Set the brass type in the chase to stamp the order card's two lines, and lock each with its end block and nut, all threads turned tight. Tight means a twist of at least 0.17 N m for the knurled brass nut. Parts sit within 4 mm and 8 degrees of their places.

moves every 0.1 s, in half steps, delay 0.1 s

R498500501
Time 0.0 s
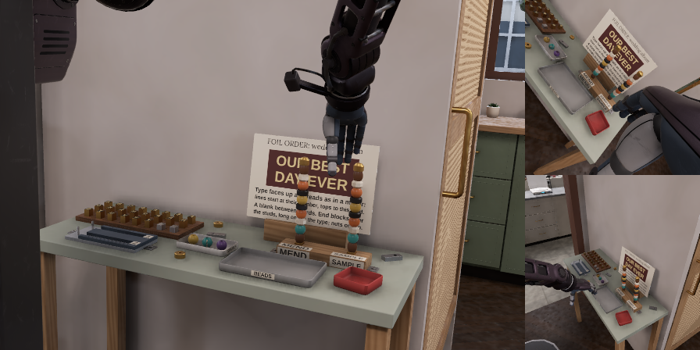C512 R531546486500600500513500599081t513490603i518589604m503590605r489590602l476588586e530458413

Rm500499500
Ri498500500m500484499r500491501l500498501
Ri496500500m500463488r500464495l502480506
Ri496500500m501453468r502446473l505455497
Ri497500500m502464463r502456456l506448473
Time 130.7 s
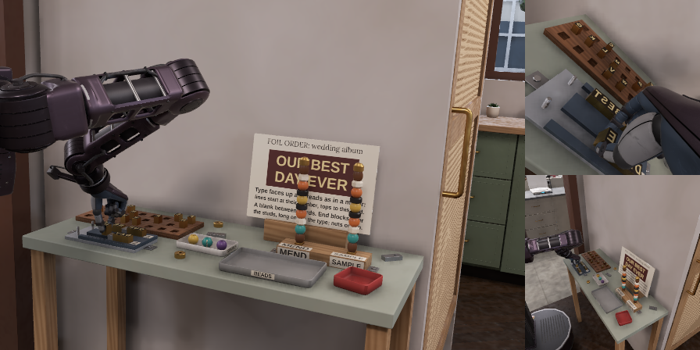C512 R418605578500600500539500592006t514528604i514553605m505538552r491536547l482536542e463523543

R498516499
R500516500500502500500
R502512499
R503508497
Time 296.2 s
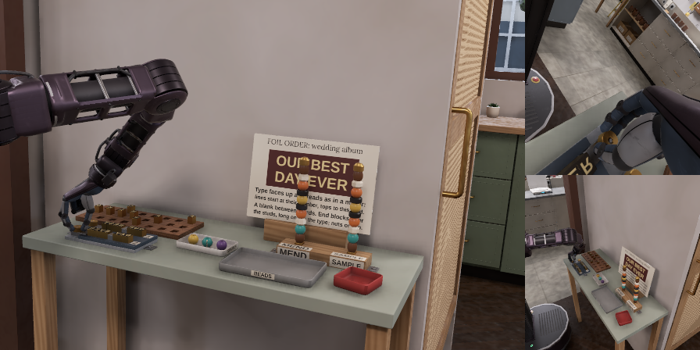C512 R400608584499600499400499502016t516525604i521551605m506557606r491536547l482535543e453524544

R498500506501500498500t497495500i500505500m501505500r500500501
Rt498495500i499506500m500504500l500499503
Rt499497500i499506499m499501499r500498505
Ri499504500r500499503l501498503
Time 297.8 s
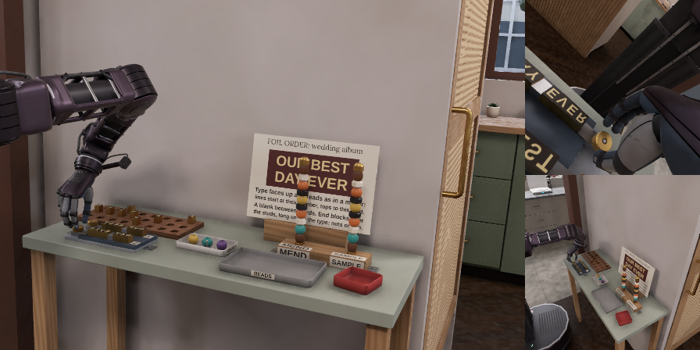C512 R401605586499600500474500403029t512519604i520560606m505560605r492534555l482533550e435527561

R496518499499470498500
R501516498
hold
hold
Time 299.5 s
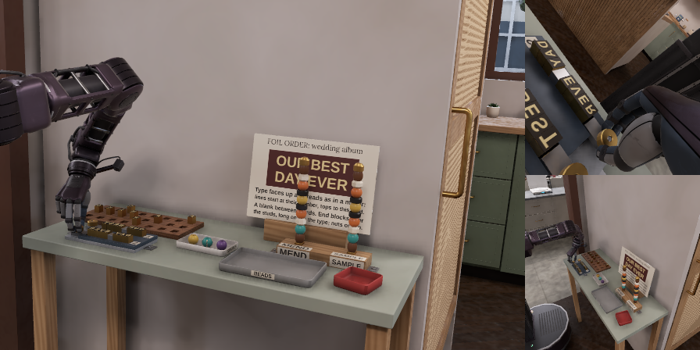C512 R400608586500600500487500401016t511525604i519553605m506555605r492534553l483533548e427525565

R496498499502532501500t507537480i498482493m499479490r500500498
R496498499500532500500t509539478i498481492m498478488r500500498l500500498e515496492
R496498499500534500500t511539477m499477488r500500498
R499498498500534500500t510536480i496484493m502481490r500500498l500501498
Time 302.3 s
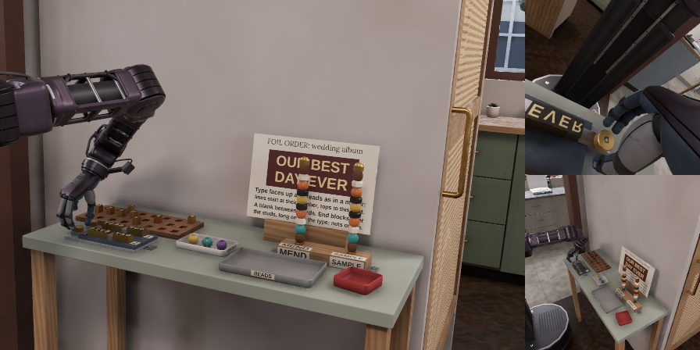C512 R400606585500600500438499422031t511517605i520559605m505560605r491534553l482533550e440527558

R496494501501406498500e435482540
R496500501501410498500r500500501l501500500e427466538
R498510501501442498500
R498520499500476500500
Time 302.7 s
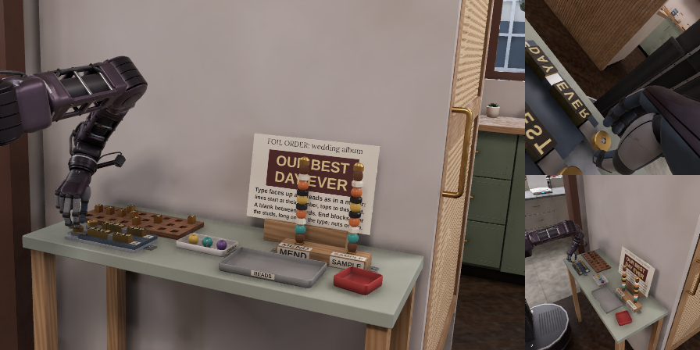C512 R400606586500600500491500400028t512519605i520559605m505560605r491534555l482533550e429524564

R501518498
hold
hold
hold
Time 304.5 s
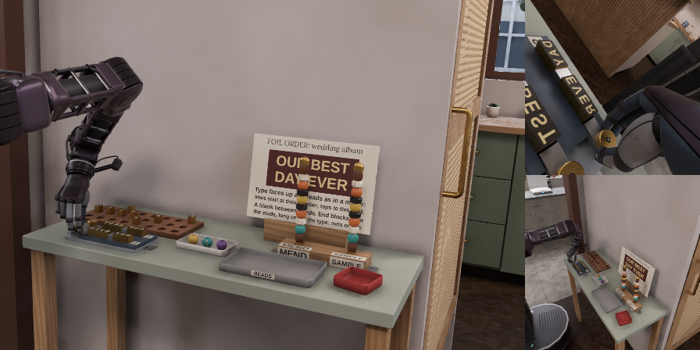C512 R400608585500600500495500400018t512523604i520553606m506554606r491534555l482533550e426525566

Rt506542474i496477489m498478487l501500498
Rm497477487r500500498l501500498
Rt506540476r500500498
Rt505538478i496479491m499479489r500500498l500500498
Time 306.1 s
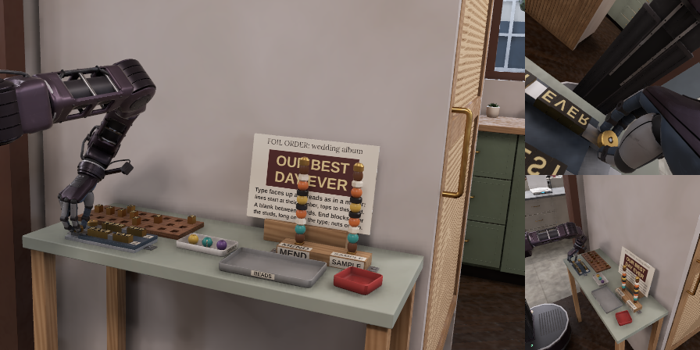C512 R401608585500600499451500413015t510525604i520550605m505555605r492536547l482535543e434525562

Rt510532484i497486494
hold
Rt510531485i496488495
Rt510530486i496489495m496482491
Rt507521492i497492497m496487494
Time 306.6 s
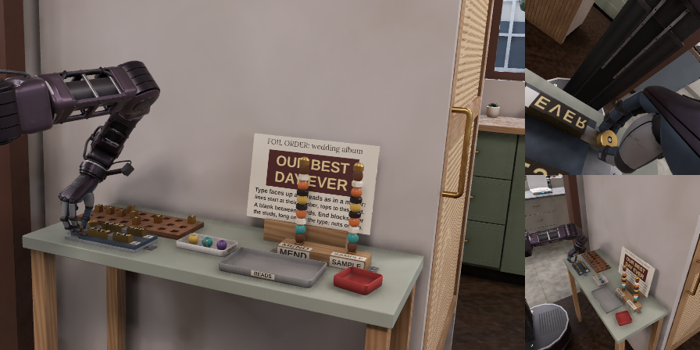C512 R400608585500600499444499417015t509525604i522549605m509555606r492536547l482535543e436526560

Rt502506499i499498500m499496499
Rt500499500i500501500m501501500
Rt500497500i501503500m502503500
Rt501496500i501506500m502505500
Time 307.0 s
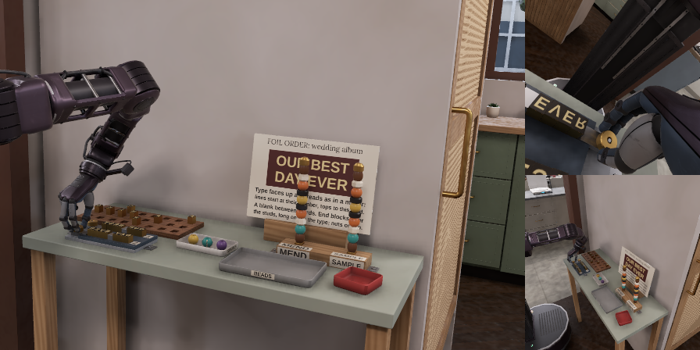C512 R400608585500600499444499417018t509522604i522550605m508556606r492536547l482535543e436526560

R498500499t503495500i500509500m499506500r500499501l500500502
Rt503497500i498509500m498503499r500498505l500498504
Ri498505500m497500499r500499504l500499503
Rt501501500i498501500r500499503l501499504
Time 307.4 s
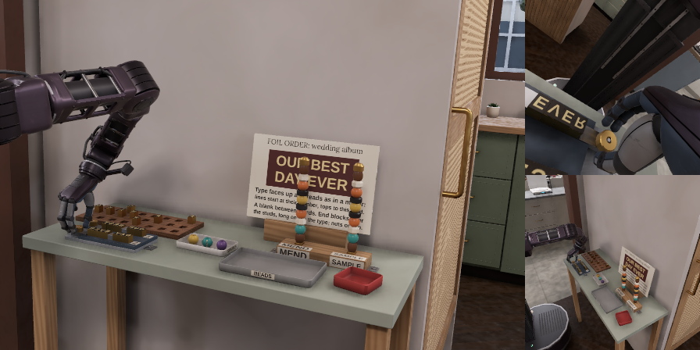C512 R400608585500600500444499417030t511518604i522560605m507561605r492534550l482534546e436526560

Rt501501500m499499500r500498503l501499503
hold
Rr500499502
Rr500500501l500500501
hold
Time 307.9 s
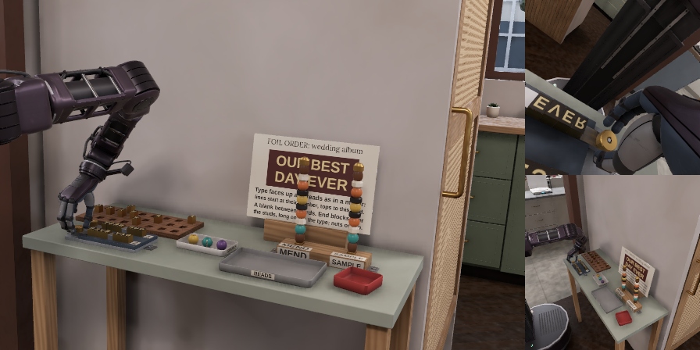C512 R400608585500600500444499417028t512519604i520559605m506560605r492533554l482533550e436526560

Rr500501501
Rm500499500r500501502
Rt500511500i500489500m500489500
R498498501t501512498i499495499m500495499r500501500l500500499
Rt500504500i500496500m500496500r499500500l500500501
R496500501t500505499i499498500m499496499
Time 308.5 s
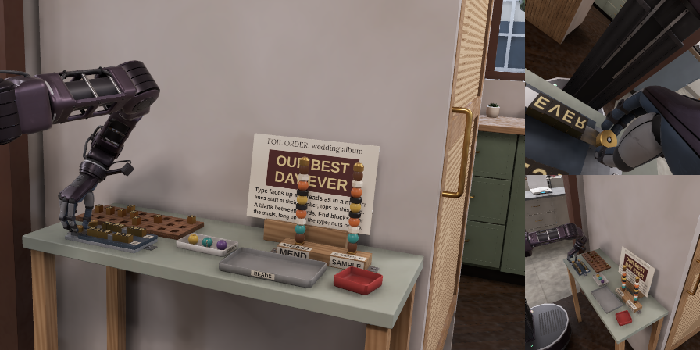C512 R400608585500600500444500417019t513524604i520554605m506556606r492534555l482533549e436526560

Rt502521493i498487497m499486495r500500499l500500499
Rt505537481i497480492m499479490r500500497l501500498
R496498499502508501500t506542474i497477489m499477487e512508493
R498498499500518500500l501500498e523514486
R498498499500526500500t505542473m496476487r500500498l501500498
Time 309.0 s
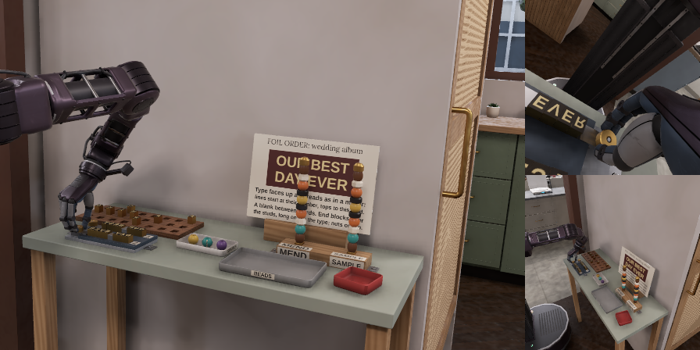C512 R400608585500600500442500418016t514525604i520552605m508554605r492534553l482533548e437526560

R496498499500528500500t506542474r500500498
R494498500502528499500t508541475r500500498l500500498
R494498500502528501500t508540476i498480490m499476487r500500498l500500498
R494498500500530500500t509538479i499482492m499478488r500500498
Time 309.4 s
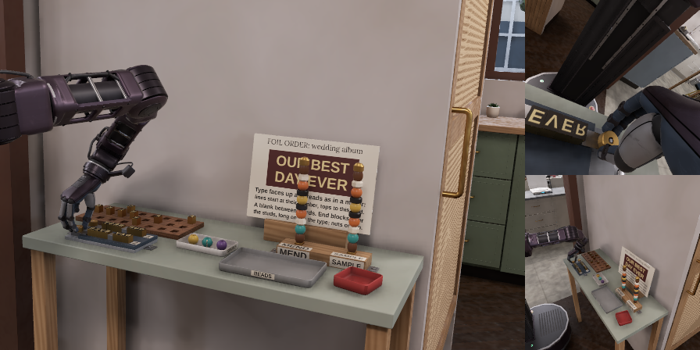C512 R401608585500600500429500429015t509525604i518551605m505555606r492533551l483533546e441527557

R496498501500530500500t509536481i497484493m499479489r500500498l500501498
R496498499500528500500t508534483i495490496m498481491r500501498
R496498499500528500500t509531486i495492497m497482492
R496498501500522500500t511529487l500501499
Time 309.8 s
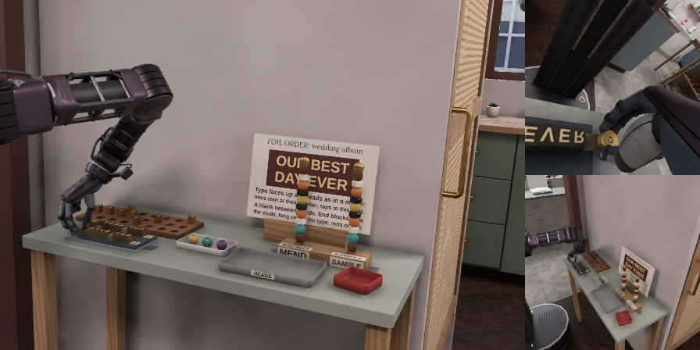C512 R401608585500600500417500444014t507525604i521549604m508555606r492534549l482534544e444526554

Rt512528488i497492497m496481491r500501499
Rt513527489
Rt514527489
Rr500501499
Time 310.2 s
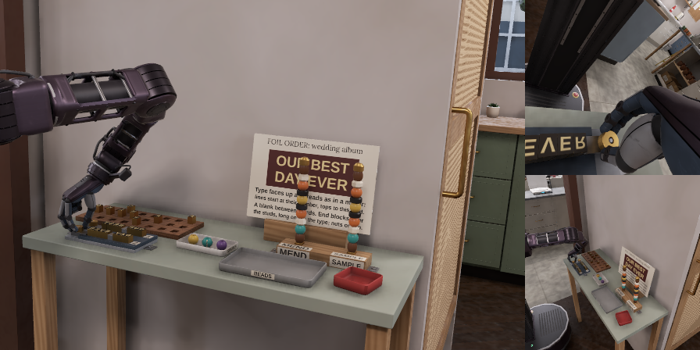C512 R401608584500600500412499452015t507525604i520549604m508556606r492535548l482535543e446526552

Rt510520493i498494498m497486494
Rt503506499i499498500m499496499r499500500
Rt499499500i500501500m500501500r500499501
Rt499497500i500503500m501503500
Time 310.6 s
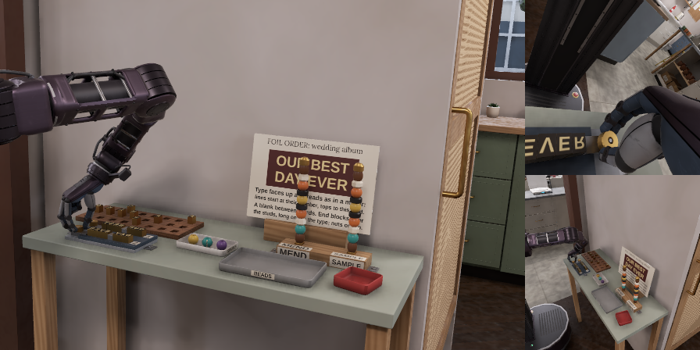C512 R400608585500600500412499452016t508524604i520549605m508556606r492536547l482535543e446526552

Rt500495499i500505499m500505499
R498500499t504489500i500513500m499511499r500500502l501498502
Rt505492500i500514500m498506500r500499505l500499504
Rt504496501i499509501m498503500r500500504
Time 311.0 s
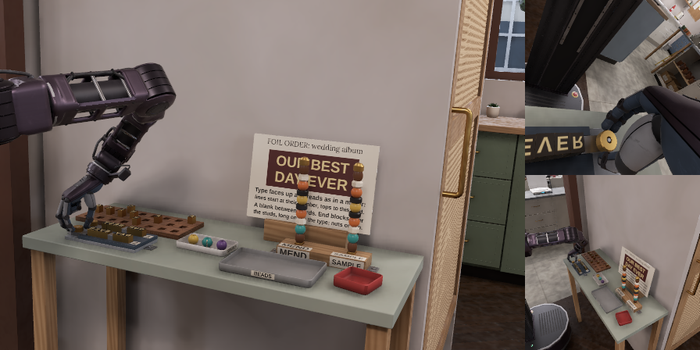C512 R400608585500600500412500452028t508518604i521556605m508561605r492534548l482534543e446526552

Rt502500500i499502500m498499500r500500502l500500502
Rt501501500r500500502l500500501
R498496499t501501500l500500501
R498482499i500499500l500500501
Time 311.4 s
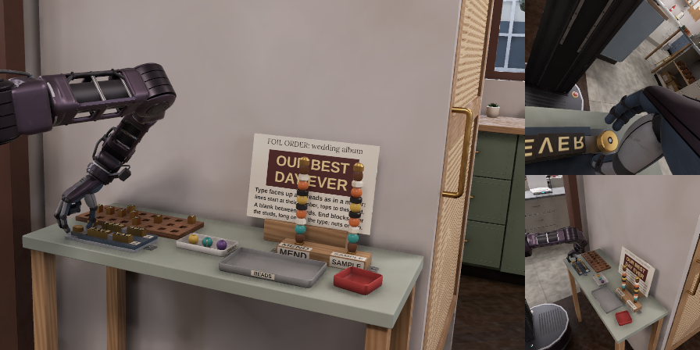C512 R400608585500600500412500452037t512515604i520564605m505564605r492534553l482533547e446526552

R496466499r500500502l501499503
R495452495
R493444488l500500501
R488436478l500500501
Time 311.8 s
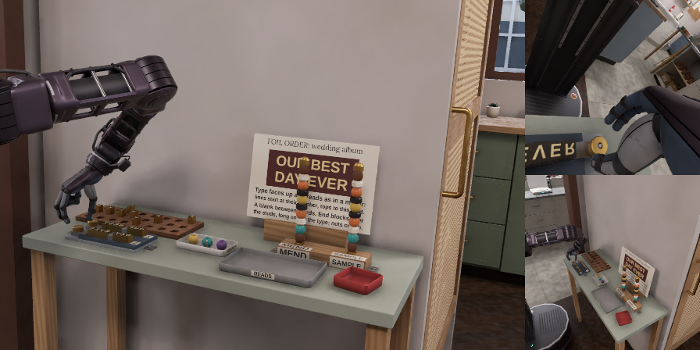C512 R400601584500600500412500452037t512515604i520563605m505564605r492534555l482532550e447522551

R485432473
R486438475
R490452483
R494474492
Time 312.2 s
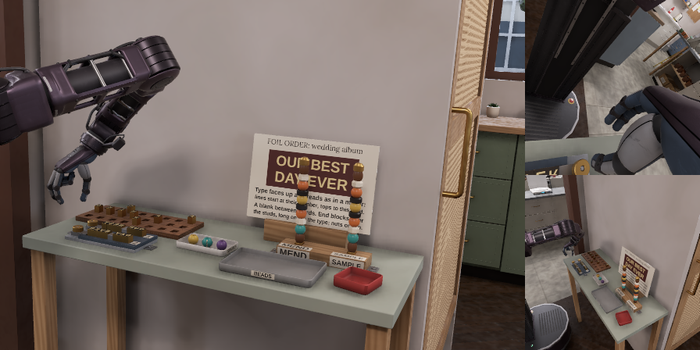C512 R398589579500600500412500452037t512515604i520563605m505564605r492534555l482532550e448513546

hold
hold
hold
hold
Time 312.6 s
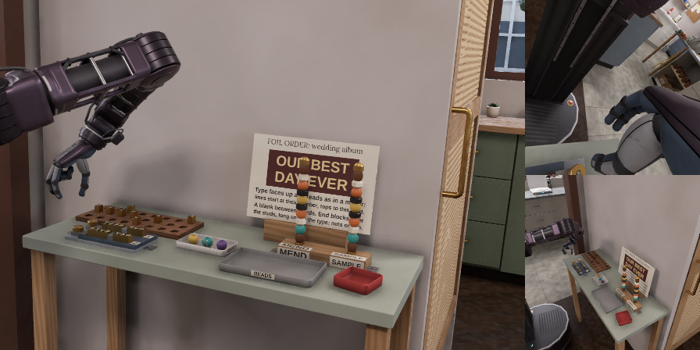C512 R398587579500600500412500452037t512515604i520563605m505564605r492534555l482532550e449511545

hold
hold
hold
hold
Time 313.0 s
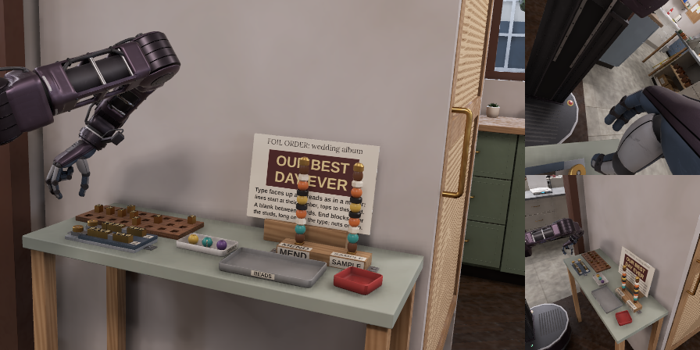C512 R398587579500600500412500452037t512515604i520563605m505564605r492534555l482532550e449511545

hold
hold
hold
hold
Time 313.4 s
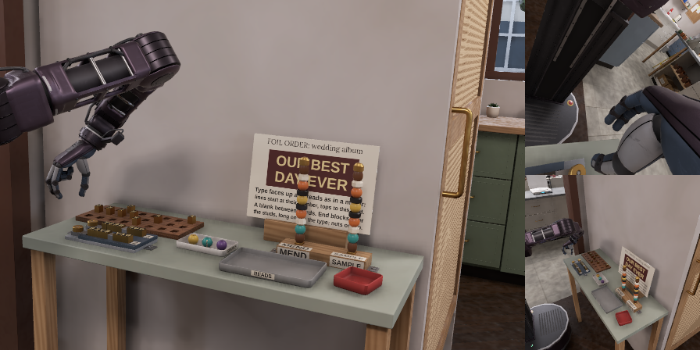C512 R398587579500600500412500452037t512515604i520563605m505564605r492534555l482532550e449511545

done
